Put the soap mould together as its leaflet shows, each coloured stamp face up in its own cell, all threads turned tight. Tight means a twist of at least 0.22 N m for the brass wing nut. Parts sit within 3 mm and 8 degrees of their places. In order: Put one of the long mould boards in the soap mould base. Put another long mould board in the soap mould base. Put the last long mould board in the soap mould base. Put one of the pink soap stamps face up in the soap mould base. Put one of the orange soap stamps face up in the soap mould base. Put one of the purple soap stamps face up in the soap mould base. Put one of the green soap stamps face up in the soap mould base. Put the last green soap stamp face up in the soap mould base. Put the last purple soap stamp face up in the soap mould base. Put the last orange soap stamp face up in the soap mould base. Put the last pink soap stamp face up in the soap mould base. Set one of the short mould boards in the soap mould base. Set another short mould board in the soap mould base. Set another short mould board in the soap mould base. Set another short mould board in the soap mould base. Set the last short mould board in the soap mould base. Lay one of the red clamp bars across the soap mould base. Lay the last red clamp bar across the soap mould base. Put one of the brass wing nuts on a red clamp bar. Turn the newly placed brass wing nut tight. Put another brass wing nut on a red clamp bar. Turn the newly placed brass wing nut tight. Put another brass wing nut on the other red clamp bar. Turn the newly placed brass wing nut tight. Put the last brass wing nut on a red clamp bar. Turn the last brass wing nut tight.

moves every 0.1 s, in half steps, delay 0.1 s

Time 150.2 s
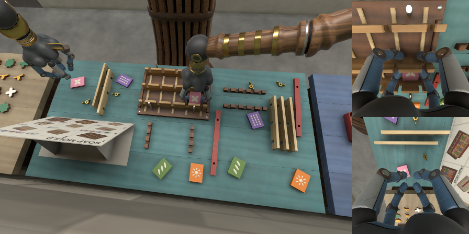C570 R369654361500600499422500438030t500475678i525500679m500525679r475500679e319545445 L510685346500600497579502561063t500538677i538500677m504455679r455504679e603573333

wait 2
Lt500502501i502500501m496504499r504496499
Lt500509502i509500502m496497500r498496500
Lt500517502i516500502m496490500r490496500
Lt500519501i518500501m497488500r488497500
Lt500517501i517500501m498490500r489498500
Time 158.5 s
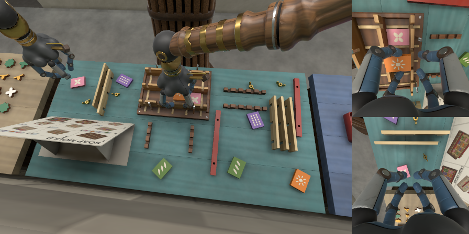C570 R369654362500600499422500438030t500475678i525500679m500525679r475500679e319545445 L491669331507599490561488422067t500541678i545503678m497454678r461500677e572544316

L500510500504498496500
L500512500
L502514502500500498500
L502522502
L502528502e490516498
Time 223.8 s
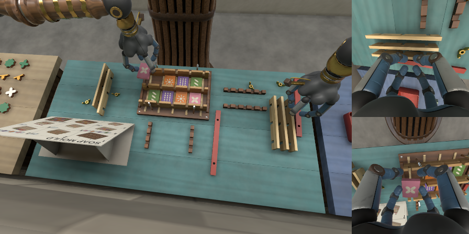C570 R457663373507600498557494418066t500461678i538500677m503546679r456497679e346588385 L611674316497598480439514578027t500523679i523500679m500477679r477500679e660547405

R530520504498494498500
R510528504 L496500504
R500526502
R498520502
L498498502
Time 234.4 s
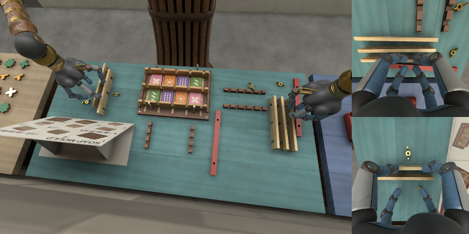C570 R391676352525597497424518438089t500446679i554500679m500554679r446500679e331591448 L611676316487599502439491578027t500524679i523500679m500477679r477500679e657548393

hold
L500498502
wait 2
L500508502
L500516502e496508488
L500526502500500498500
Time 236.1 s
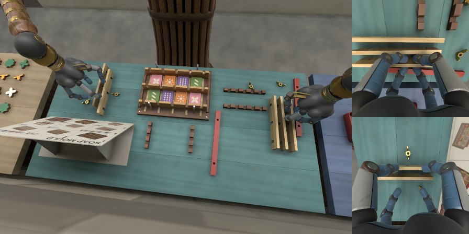C570 R391676352525597497424518438089t500446679i554500679m500554679r446500679e331592448 L611684316488599501439492579026t500523679i523500679m500477679r478500679e657553391

Lt500494499i495500500m500506499r506500499
Lt500500499i495500500m501501499r501500499
Lt500496497i494500496m501506496r507501496
Lt500493495i490500493m501512493r512501493
Lt500489494i487499491m501516491r516501491
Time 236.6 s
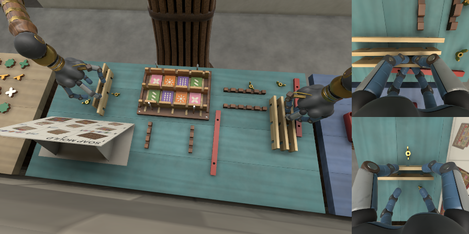C570 R391676352525597497424518438089t500446679i554500679m500554679r446500679e331592448 L611684316488599501439492579018t500519679i518501680m499481679r482499679e657553391

Lt500490495i488498493r515502492
L500498502500498500500m503513493
Li490496495r513505493
hold
L498492502
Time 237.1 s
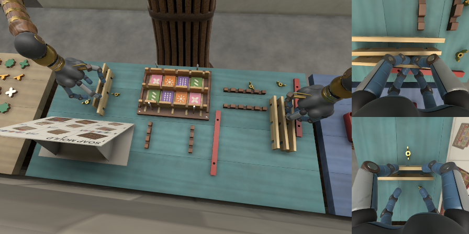C570 R391676352525597497424518438089t500446679i554500679m500554679r446500679e331592448 L611684316488599501438491578012t500516677i516502677m498485677r484497678e657553391

L498480502t500492496i489495494r513506493
L500464502
L500448504e504462504
L494434506i490494494m504512494r513507493e504450504
L486424508
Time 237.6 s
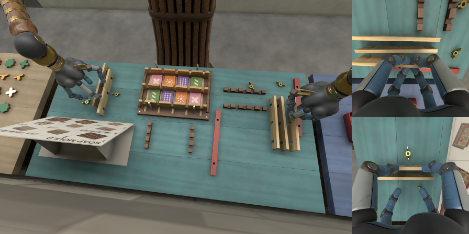C570 R391676352525597497424518438089t500446679i554500679m500554679r446500679e331591448 L611677316488599501438492578012t500516678i516502677m498485678r484497678e657548393

L464428519r513508492
L438438529
L415454539e494468486
L397468548i490493494m505512493r513509492e492476476
L389482552e487498466
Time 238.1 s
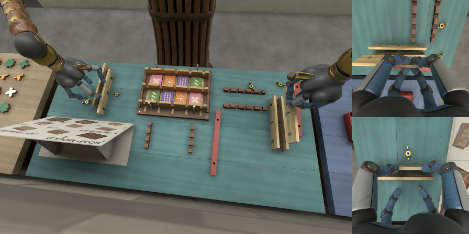C570 R391676352525597497424517438089t500446679i554500679m500554679r446500679e331592448 L598659322488599501438492578012t500516678i516502677m498485678r484498678e658535394

L389492552e487514462
L387498554e483528454
L387498554e479534446
L387498554t499492496i490492494m506512493r513510492e473538434
L387498554
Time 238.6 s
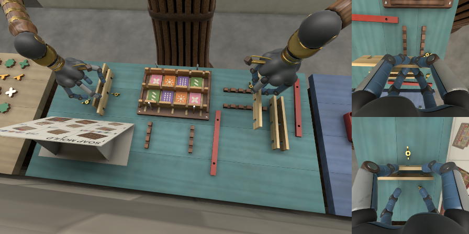C570 R391676352525597497424517438089t500446679i554500679m500554679r446500679e331592448 L567657336488599501438492578012t500516678i516501677m498485678r484498678e654539383

L387500554502502502500
L387500554e447564419
L391500552e439562417
L397502550e429568421
L413506543e433562433
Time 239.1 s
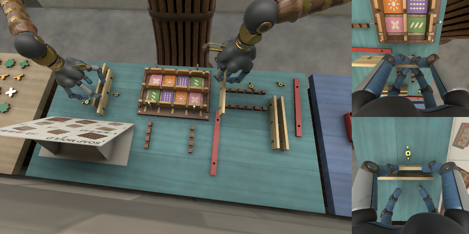C570 R391676352525597497424518438089t500446679i554500679m500554679r446500679e331591448 L535657350488599502439491579012t500516678i516501677m498485678r484498678e641554362

L433508535
L456510523t499492495i490491494m507512493
L482516512
L498516506
hold
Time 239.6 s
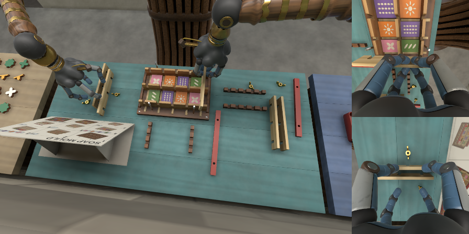C570 R391676352525597497424518438089t500446679i554500679m500554679r446500679e331591448 L519660358488599502439491579012t500516677i516501677m498485678r484498678e629568350

hold
hold
Lt499492496m508512493
hold
hold
L502500502498500498500
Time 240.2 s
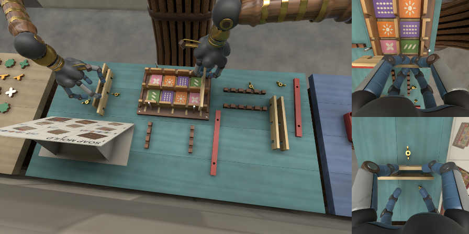C570 R391676352525597497424518438089t500446679i554500679m500554679r446500679e331591448 L519661358488599502439491579012t500516678i516501677m498485678r484498678e629568351

hold
L500498502496498494500
L500498504494498488500
L500498504494498488500t499492496m509512493
L502498502494498490500t499492496
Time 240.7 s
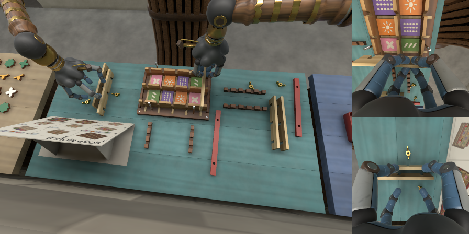C570 R391676352525597497424518438089t500446679i554500679m500554679r446500679e331591448 L519661358494600499438497578012t500516678i516501677m498485678r484498678e625569347

L502498502496500494500t499492496
Lt499492496r513510493
Lt499491496m509512493
Lt499491496
Lt499491495
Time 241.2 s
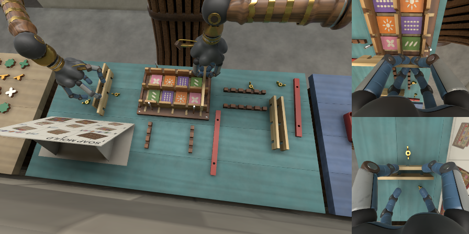C570 R391676352525597497424518438089t500446679i554500679m500554679r446500679e331591448 L519661358498600496438501578012t500516678i516501677m499485678r484498678e621570344

Lt499492495
Lt499492495
Lt499492495
L504500502t499491495
L504502504t499491495e500494498
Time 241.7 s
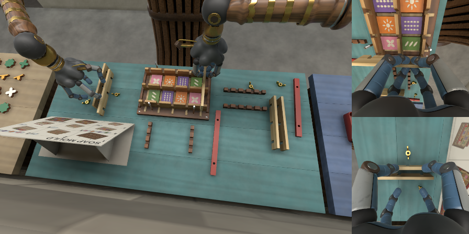C570 R391676352525597497424518438089t500446679i554500679m500554679r446500679e331591448 L519661358498600497438501578012t500516678i516501677m499485678r484498678e621570344

Lt499492496
Lt499492496
Lt499492495
Lt499491495
Rt500505500i495500500m500495500r505500500 L502504502t498491495
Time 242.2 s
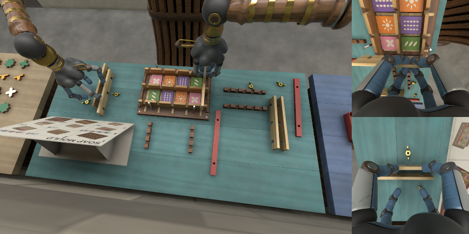C570 R391676352525597497424518438089t500446679i554500679m500554679r446500679e331591448 L519662358498600497438501578012t500516678i516501677m499485678r484498678e621569344

Rt500511500i489500500m500489500r511500500 L502516502500498500500t498491496
Rt500512500i488500500m500488500r512500500 L502524502t498492496
Rt500512500i488500500m500488500r512500500 L502520502t498491495
Rt500512500i488500500m500488500r512500500 L502518502t498491495r513510492
Rt500512500i488500500m500488500r512500500 L502524502t498491495
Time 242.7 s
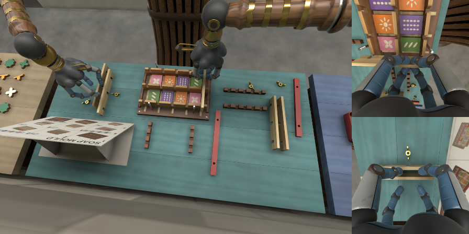C570 R391676352525597497424518438061t500460679i541500679m500541679r459500679e331591448 L519666358498600497437501578012t500516678i516501677m499485678r484498678e621572345

Rt500512500i488500500m500488500r512500500 L502530502t498492495
Rt500511500i487500500m500488500r512500500 L502532502t498492495e496514502
Rt500503499i495500498m500495498r505500498 L502530502t498492495e496510500
Rt500501500i498500500m500498500r502500500 L502528502t498491495
Rt500501500i499500500m500499500r501500500 L502522502t498491496
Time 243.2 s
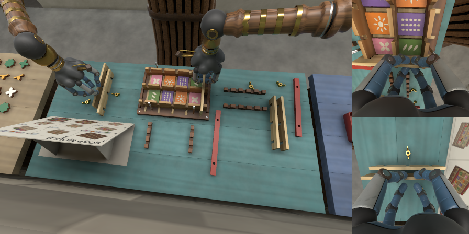C570 R391676352525597497424518438032t500474678i526500678m500526678r474500678e331591448 L519675358498600497437501578012t500516677i516501677m499485678r485498678e620576346

Rt500505499i494500499m500495499r505500499 L502514502t498491496
Rt500502500i498500500m500498500r502500500 L502508502t498491495
Ri498500499m500498499r502500499 Lt498491495
Rt500503499i496500498m500495498r504500498 Lt498491495
Rt500501500i499500500m500499500r501500500 Lt498492495
Rt500503498i496500498m500496498r504500498 Lt498492495
Rt500502499i497500499r503500499 Lt498491495
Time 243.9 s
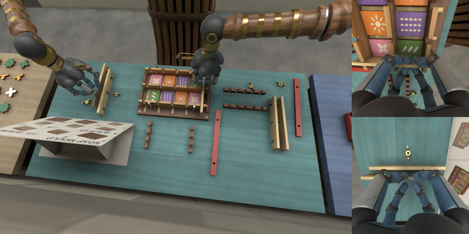C570 R391676352525597497424518438022t500479677i521500677m500521677r479500677e331591448 L519678358498600497437501578012t500516677i516501677m499485678r485498678e620579347

Rt500498501i502500501m500502501r498500501 Lt498491495
R504498500 Lt498491495
Rr497500502 Lt498491496
R504498502m500501501 Lt498491496
Ri501500501 Lt498491495
R502498502 Lt498491495
Lt499494497i492496496m504509496r510507495
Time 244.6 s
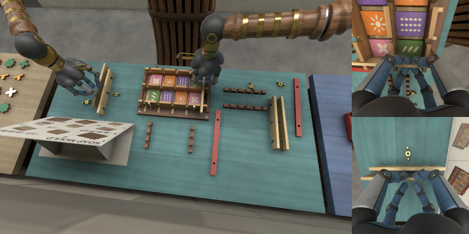C570 R391676352525597497424518438026t500477679i523500679m500523678r477500678e331592448 L519678358498600497437501578012t500516678i516501677m499485678r485498678e620579347

R502506502 Lt500498499i497498498m502503498r503503498
R502516502 L502500502500498500500t500501500i501500500m500499500r499500500
R500524502500502502500 Lt500501500r499500500
R500528502 Lt500502500i502499500m501498500r498501500
R502524502 Lt500502500i503499500m501497500r498501500
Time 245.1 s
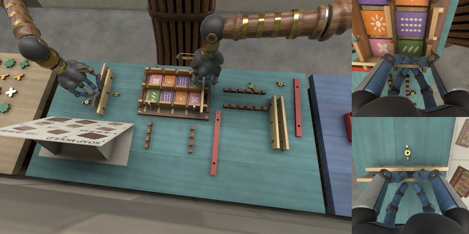C570 R391681352524597497423517438026t500477679i524500679m500523678r477500678e332593448 L519678358498600497436501577015t500518678i517502677m498483678r483497678e620579347

R502516502 Lt500504500i505499500m501496500r496501500
Lt500504500m501496500r496501500
Lm500498500
L502498500i501499501m501498500r497501500
Li501499501m501498500
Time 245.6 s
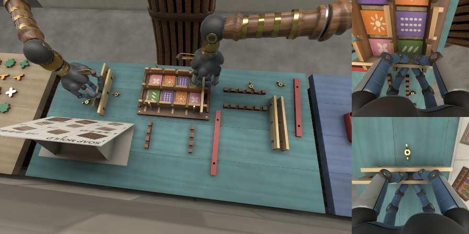C570 R391684352524597497423517438026t500477679i524500679m500523678r477500678e333595447 L519678358498600497436501577024t500523678i522502677m499479678r478498678e620579347

Li501499501m501498501r498501501
Lt500501501
Rt500505500i495500500m500496500r504500500 L502492502t500500501r500501501
L502476502
R502500502498498500500t500505500i494500500m500496500r504500500 L502462502e504476492
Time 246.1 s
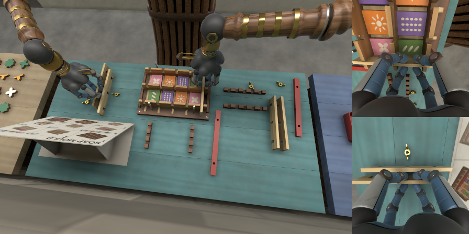C570 R391684352524597497423517438023t500479679i522500679m500522679r478500679e333595448 L520677358498600497436501577027t500523679i523501678m500477679r476499679e620578347

Rt500501500i494500500m500498500r505500500 L502452502e504470490
R502498502500500500500t500501499i498500499r501500499 L514452492e516462498
Rt500505497i493500495m500493496r506499496 L536464475e534450511
Rt500509495i488501492m500487493r511499493 L559478457
Rt500510495i486501492m500485492r514499492 L581486443
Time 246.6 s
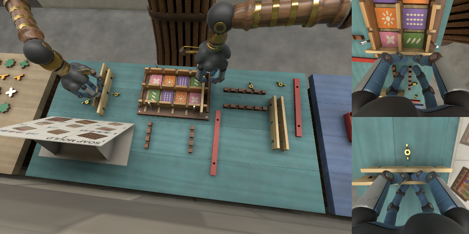C570 R391684352524597497424517438016t500482678i517499678m499519678r481501678e333595448 L525666354498600497436501577026t500523679i523500678m500477679r477500679e625569347

R502498502i488502494m502488494 L595490431502502500500e565424551
Ri490503494r512497494 L603494424e557422551
Rr511496494 L605498422e547434551
Ri490504494m504490494r511495494 L607498422500500498500e539444547
L605498420e531450540
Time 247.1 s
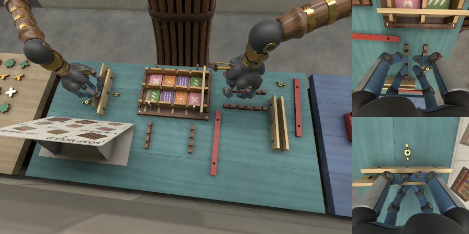C570 R391684352524597497424517438012t500484677i515498677m498516677r483502677e333595448 L552664334498600498437500578026t500523679i523500678m500477679r477500679e641550361

Ri490505495r511494494 L605498420502500498500
L605500422
L605500420e514482522
R500492502e502492496 L603506422e506490512
R500482502i491506495m505490495r511493494e492492494 L601516426500500498500e502502502
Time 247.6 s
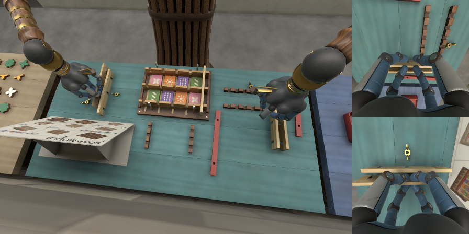C570 R391683352524597497424517438012t500484678i515498677m498516677r483502677e333595448 L581664311499600500437500578026t500523679i523500678m500477679r477500679e648540371

R502468502 L589528437e498520496
R500448500 L567534449e494530490
R508436502 L544538469
R520428502 L520534488
R544430497t499508496i491507495m506490494r511492494 L506522498
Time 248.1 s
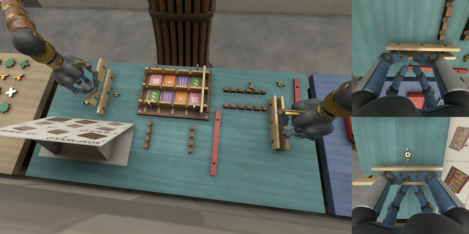C570 R393671352524597496423516438012t500484678i515498677m498516677r483502677e330590447 L600673297499600501437499578026t500523679i523500678m500477679r477500679e648545370

R574440493
R598458491e505512424 L498500502
R612474488t499508496i491508495m507490495r511491494
R620486486
R622494488
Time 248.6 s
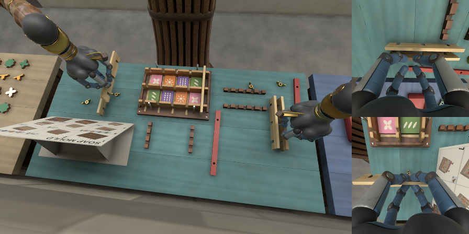C570 R417658349523597497423516438012t500484678i515499677m498516677r483502677e331591432 L600675296500600500437500578026t500523679i523500678m500477679r477500679e647547370

R618500490e545540403
R610500490e549536407
R594500493t499508495i491509495m508489494e547532421
R572502495e541526441
R546508497e529520466
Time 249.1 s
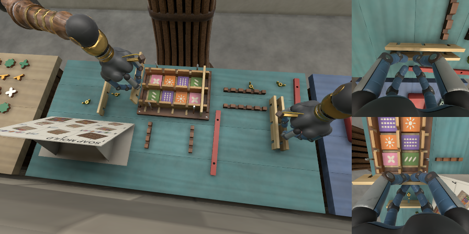C570 R447659345523597497423517438012t500484678i515499677m498516677r483502677e343602406 L601675296500600500437500578026t500523679i523500678m500477679r477500679e647547370

R520514500e516514488
R504514502e506508500
hold
Rt499508496m509489494
Rt499508496
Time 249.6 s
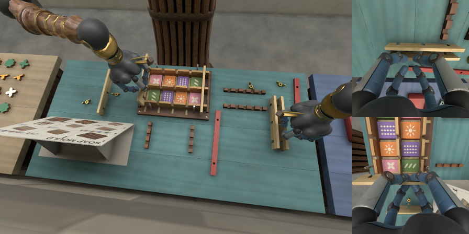C570 R452661345524597497423517438012t500484677i515499677m498516677r483502677e347605402 L600675296500600500437500578026t500523679i523500678m500477679r477500679e648547370

Rt499508496
Rt499508496
Rt499508495
Rt498508495
Rt498508495
R496500504t498508496 L496496502
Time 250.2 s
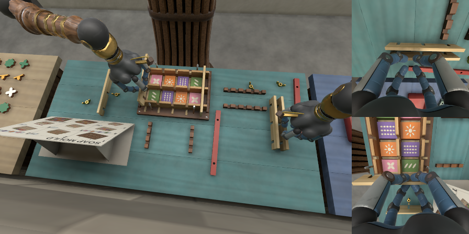C570 R452661345524597497424517438012t500484677i515499677m499516677r483502677e347605402 L601675296500600500437500578026t500523679i523500678m500477679r477500679e648547370

Rt498508496 L494496502
Rt498508496 L496496502
Rt498508495
R498498502t498508495
Rt498508495
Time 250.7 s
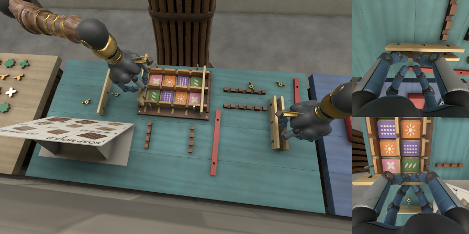C570 R451661345524597497424517438012t500484678i515499677m499516677r483502677e347605403 L600675296500600500437500578026t500523679i523500678m500477679r477500679e647547370

R498498502502502504500t498508496
R500498502504502510500t498508496
R502498500504502516500t498508496
R504498498504504520500t498508495
R504498500504502518500t498508495
